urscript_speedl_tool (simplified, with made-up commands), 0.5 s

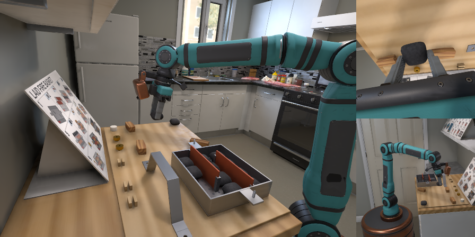R -75 230 725, -19 98 0, 43 8 -90, 47. Camera 355, 2 32 95, 100 -7 0

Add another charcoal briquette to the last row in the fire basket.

speedl(in_tool([0.007, 0.268, -0.025, 0.15, 0.00, -0.02]), a=5)
rq_move(156)
